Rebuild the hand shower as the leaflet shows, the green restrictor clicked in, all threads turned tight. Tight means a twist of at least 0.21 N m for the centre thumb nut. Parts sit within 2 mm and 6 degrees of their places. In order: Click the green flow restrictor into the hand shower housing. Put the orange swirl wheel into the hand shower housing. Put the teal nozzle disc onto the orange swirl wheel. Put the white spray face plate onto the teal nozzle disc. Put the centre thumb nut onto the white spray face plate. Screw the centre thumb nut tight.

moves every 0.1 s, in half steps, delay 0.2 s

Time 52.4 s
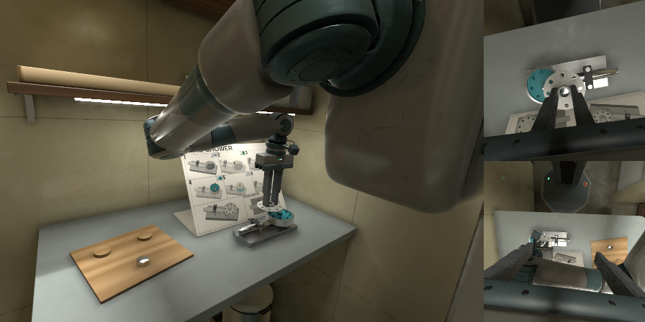C513 R519498402501600499416501446128e583403449 L531580434500600499420500440026e456523392

L526514512
hold
hold
hold
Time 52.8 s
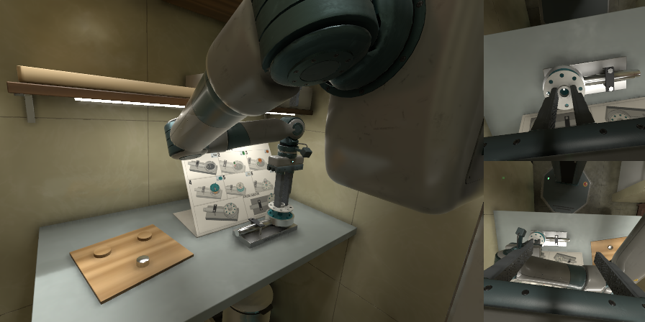C513 R520498402501600499416501446128e583403449 L540582439500600499421499438026e466524398

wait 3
L500498497
L498498496
hold
hold
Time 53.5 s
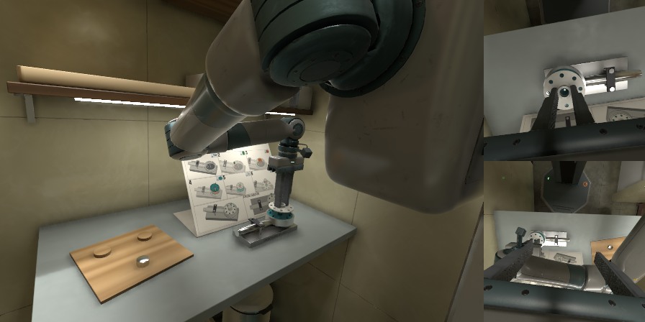C513 R519498402501600499416501446128e583403449 L540582439500600499421500438026e466524398

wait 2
L501500498
L500504497500498500500
L500508497
L500510497
L500512500
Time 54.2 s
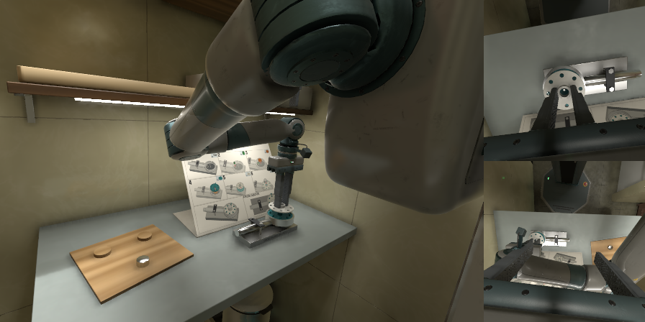C513 R519498402501600499416501446128e583403449 L540583439500600499421500438026e466524398

L500512500
L501512498
L500512497
L500512497
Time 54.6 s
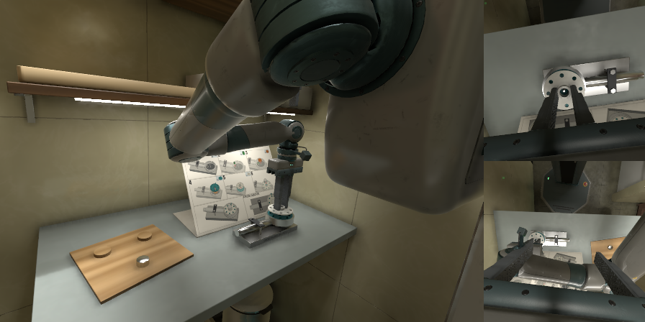C513 R519498402501600499416501446128e583403449 L539585439500600499422500438026e466525397

L500514497
L501512498
L501512498
L501512498
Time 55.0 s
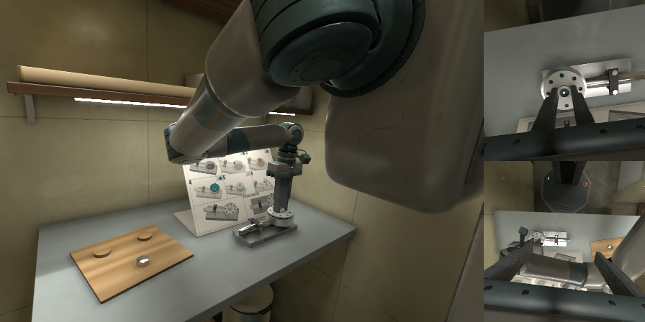C513 R519498402501600499416501446128e583403449 L539587439500600499422500438026e466527397

L501510498
hold
hold
hold
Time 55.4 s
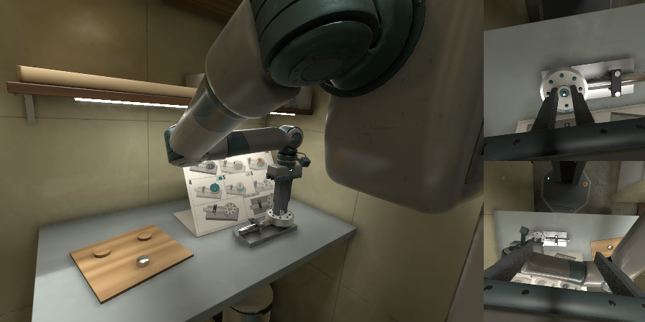C513 R519498402501600499416501446128e583403449 L539589439500600499422500438026e467528396

L501498498
hold
hold
hold
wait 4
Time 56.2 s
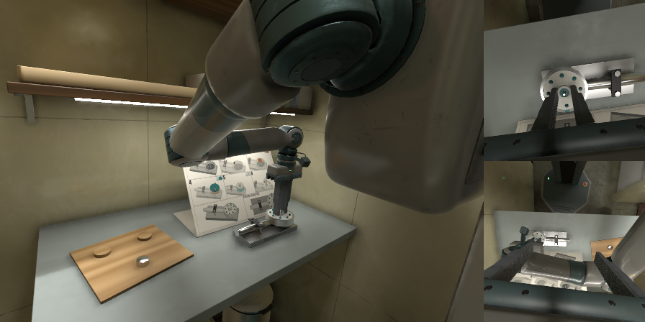C513 R519498402501600499416501446128e583403449 L539589439500600499422500438026e467528396

L501498498500500500510
L501498498500500500505
hold
L500488497
L500472497
L500466497
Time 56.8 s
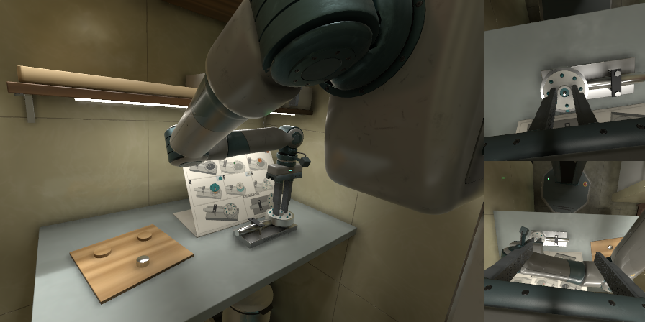C513 R519498402501600499416501446128e583403449 L540589439500600499422500438031e467528396

L500470497502500501517
L491476489
L477474480500498500500
L452480461500496500500
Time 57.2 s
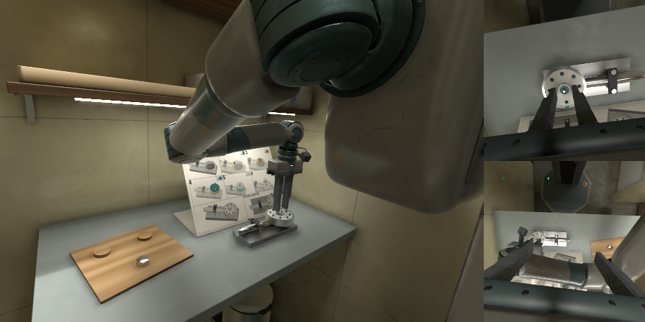C513 R519498402501600499416501446128e583403449 L539585439500600500422500438033e466526397

L426488442500494500500
L405498424500494500500
L396502416500494500500
L391506415500494500500e398496404
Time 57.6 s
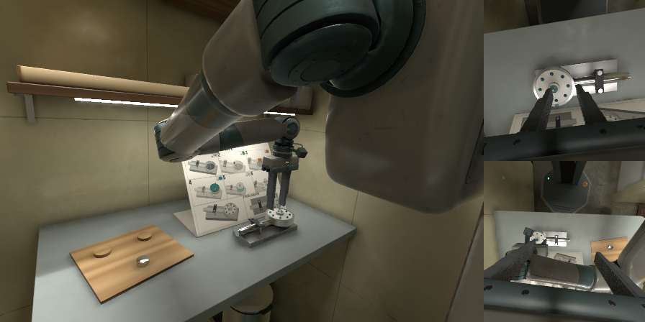C513 R520498402501600499416500446128e583403449 L533582434500600500423500436048e459525393

L389506418497494500500
L386508421497494500500
L386510424497494500500
L385512425499494502500
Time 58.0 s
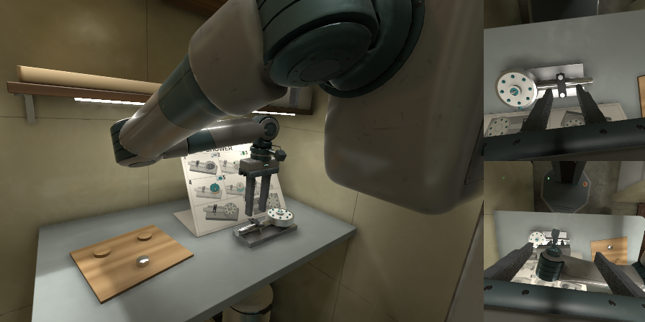C513 R519498402501600499416501446128e584403449 L514582419500600501425501434048e442525377

L384512427499494502500
L384510427500492500500e430470366
L384512427500492500500e437464364
L387512426500492500500
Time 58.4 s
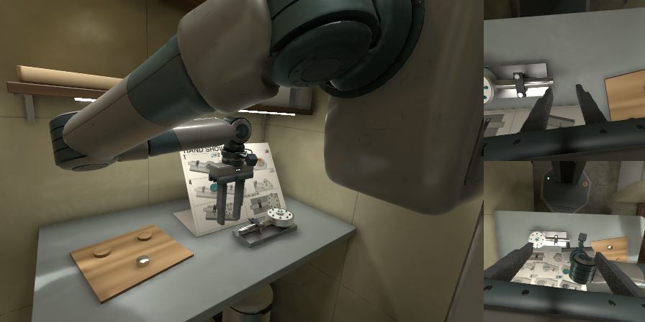C513 R519498402501600499416501446128e584403449 L494584406500600500428500431048e427523355

L387512426499494502500
L385512428499494502500
L385512428499494502500
L391514430499494502500
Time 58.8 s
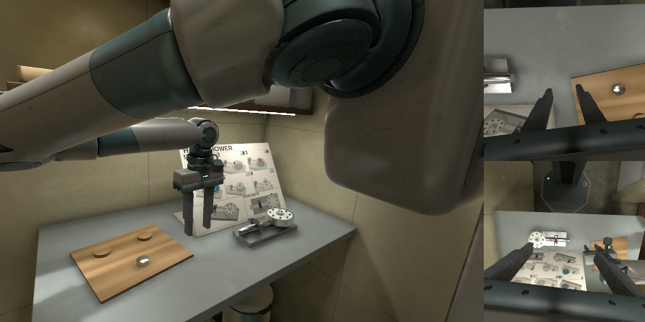C513 R519498401501600499416501446128e584403449 L473587394500600500431500428048e417516331

L400514435500494500500
L418514448500494500500
L440514462e497470442
L464510477500496503500e499482470
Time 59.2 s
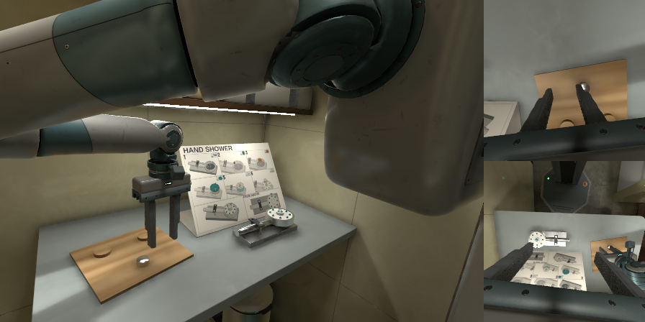C513 R519498401501600499416501446128e584403449 L454590382500600500433500425048e413510309

L485504490500498503500
hold
hold
hold
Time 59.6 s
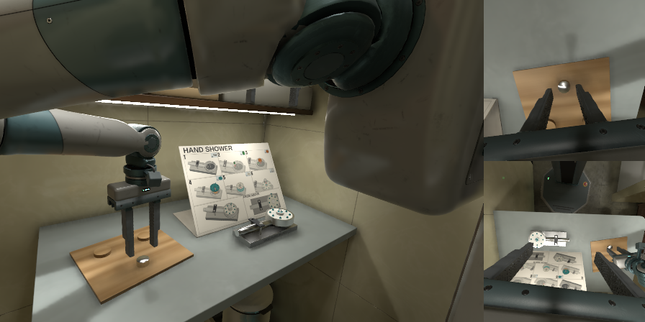C513 R519498402501600499416501446128e584403449 L445592376500600500435500424048e413506300

hold
hold
L504496501
hold
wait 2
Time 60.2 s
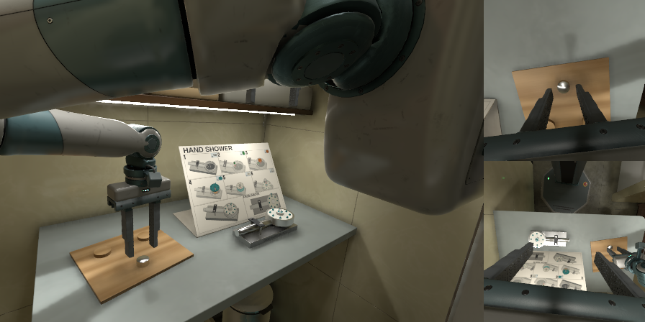C513 R519498402501600499416501446128e584403449 L445592376500600500435500424048e413506301

hold
L502498501 B499500500
L499498504 B497500500
L497498510 B494500500
L493498515 B491500500
L489498519 B489500500
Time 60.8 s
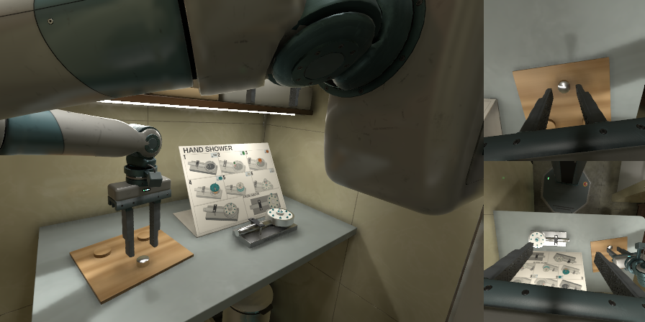C513 R519498401501600499416501446128e584403449 L445592377500600500435500424048e413506301

L486496522 B487500500
L484496528 B486500500
L484498531 B485500500
L483498533 B485500500
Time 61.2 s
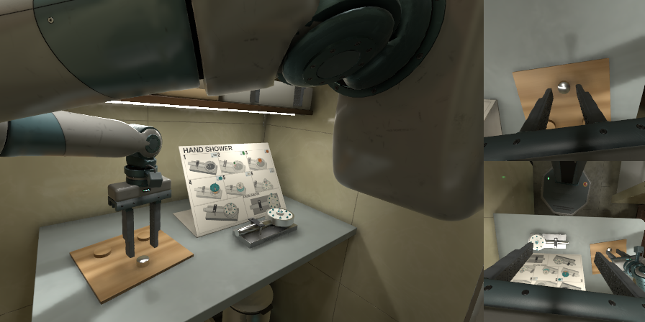C513 R522498397501600499416501446128e586403445 L446592376500600500435500424048e415506299

L483498533 B484500500
L482496530 B485500500
L485498527 B486500500
L486498522 B488500500
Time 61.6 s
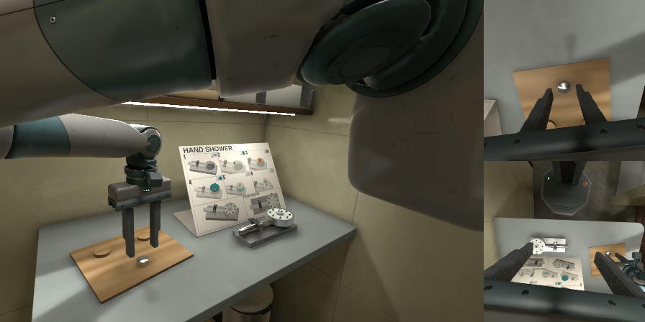C513 R525498392501600499416501446128e590403440 L446592376500600500435500424048e419507298

L489498519 B490500500
L491498516 B493500500
hold
hold
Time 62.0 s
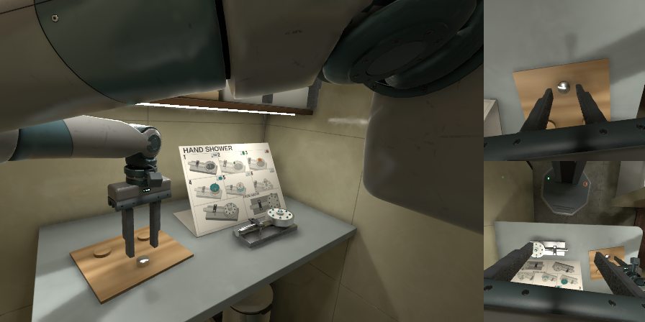C513 R528498388501600499416501446128e592403435 L446592376500600500435500424048e422508297

L500498503
hold
hold
hold
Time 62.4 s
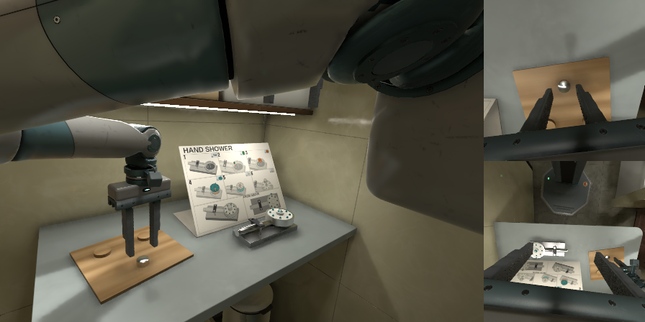C513 R528498387501600499416501446128e593403435 L445592377500600500435500424048e422508297

hold
hold
hold
L504510498
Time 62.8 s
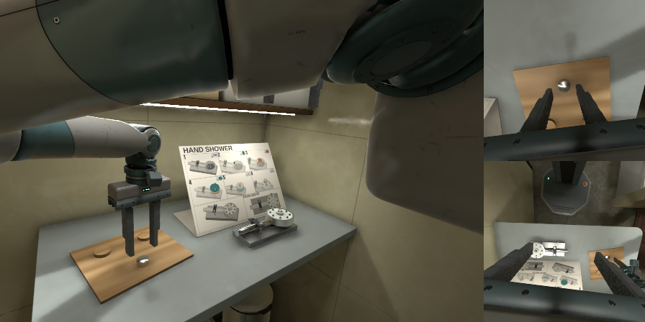C513 R528498387501600499416501446128e593403435 L445592377500600500435500424048e422508297

L504522498
L505532497
L504536498
L503534497
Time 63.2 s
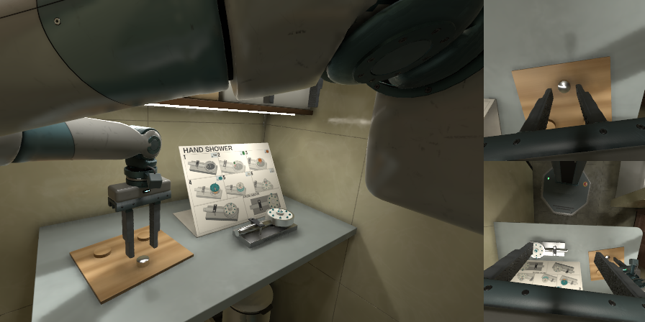C513 R528498387501600499416501446128e593403435 L445593377500600500435500424048e422509297

L501530498
L503520500
hold
hold
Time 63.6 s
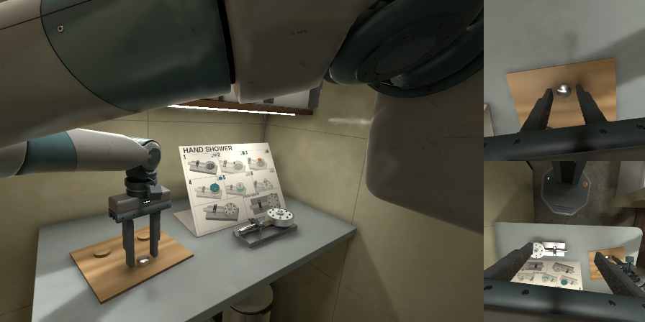C513 R528498387501600499416501446128e593403435 L445600377500600500435500424048e423511298

L503496500500500500460
L503496500500500500460
L501496498500500500462
L501498498
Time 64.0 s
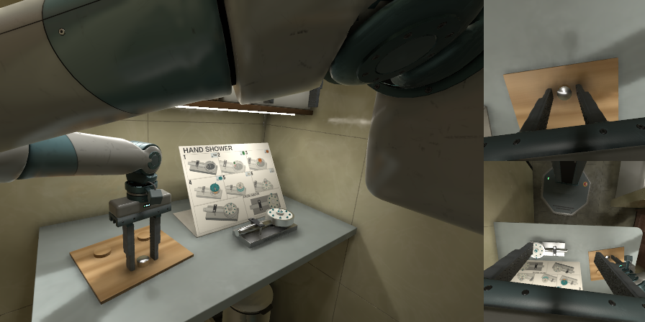C513 R528498387501600499416501446128e593403435 L446601377500600500435500424038e423512298

hold
L503498500
hold
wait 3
L503486500
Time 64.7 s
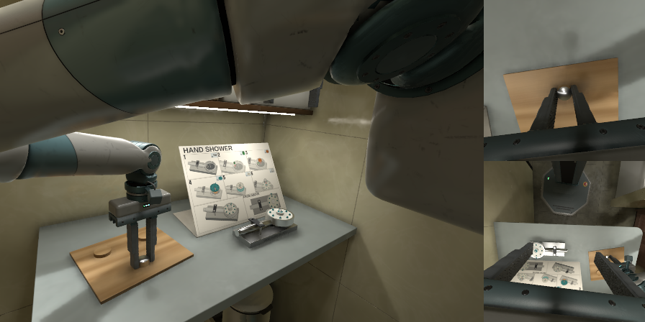C513 R528498387501600499416501446128e593403435 L445601377500600500435500424029e423512298

L504470501
L513440506502496501500
L531416513500492500500
L559408530500484500500
L586416547500480500500e500492574
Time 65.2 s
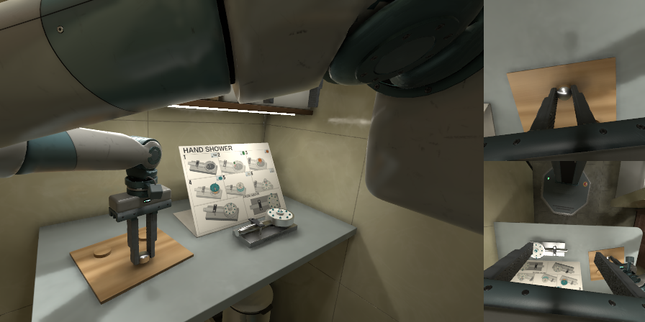C513 R528498387501600499416501446128e593403435 L446597377500600500436500423029e423511298

L608440558500476500500e509508600
L618458565500476500500e517518615
L623472566498476499500
L624480567498476499500
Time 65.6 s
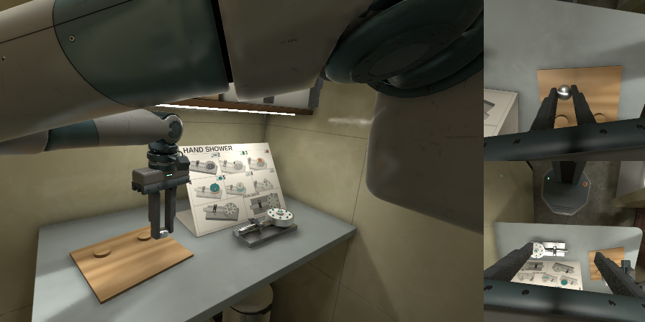C513 R528498387501600499416501446128e593403435 L458583384499600501444500417029e422509307

L624482570500476500500
L623486571500476500500
L623488574501476498500
L621492577501476498500e570526624
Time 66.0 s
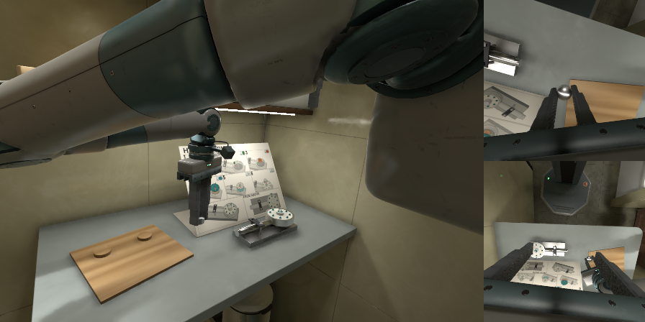C513 R528498387501600499416501446128e593403435 L479579396500600500457499410029e428514329

L619494579503476500500e577520622
L617496582502476501500e583516619
L617498582502476501500
L617500582501476498500
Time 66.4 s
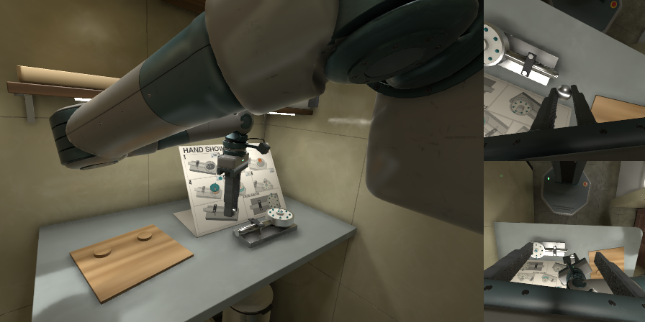C513 R528498387501600499416501446128e593403434 L500578409500600500471500404029e440519351

L617502582501476498500
L615506581503476500500
L608510577503476500500e603508580
L597514568503476500500
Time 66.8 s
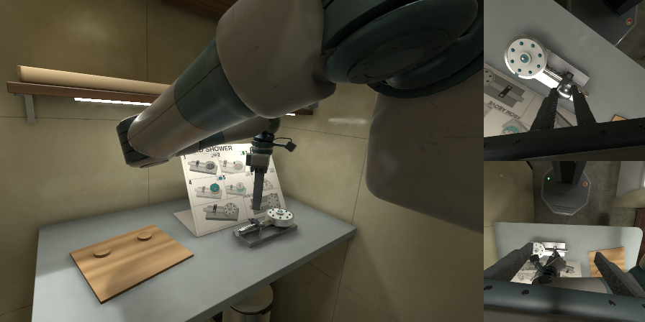C513 R529498387501600499416501446128e593403434 L519578424500600499485499401029e456522370

L573520553503480500500
L549522535503484500500
L524516518
hold
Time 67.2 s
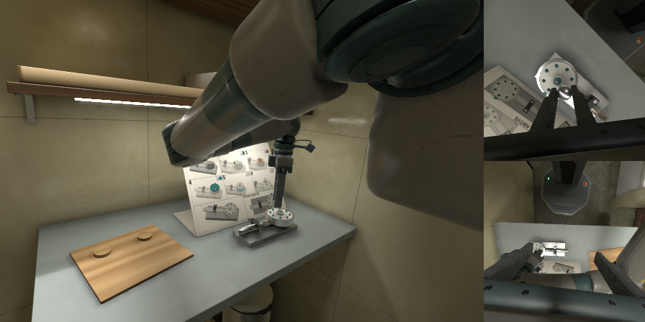C513 R529498388501600499416501446128e593403434 L537580436500600499500499400029e473524382

hold
hold
hold
hold
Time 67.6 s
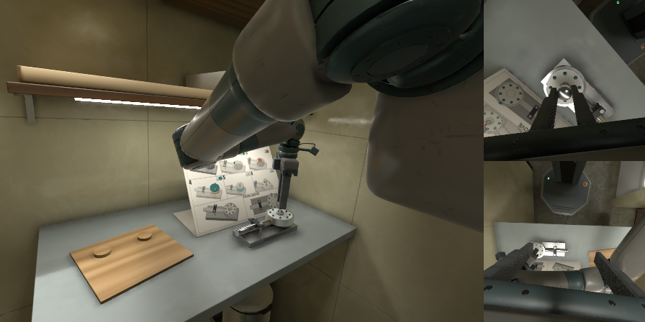C513 R529498388501600499416501446128e593403434 L540583439500600500503500400029e476525384

hold
hold
L498498496
hold
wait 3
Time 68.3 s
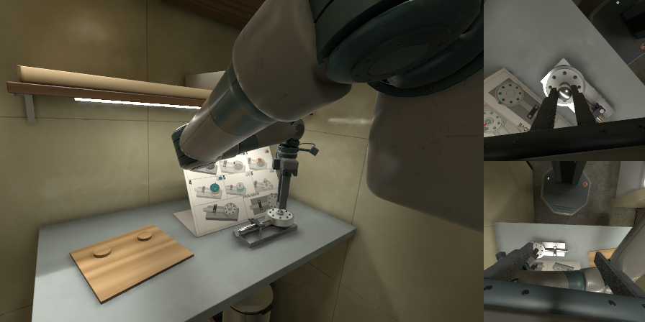C513 R529498388501600499416501446128e593403435 L540583439500600500503500400029e476525383

L501500498
L501502498
L501504498
L501508498
L501510498
L501512498
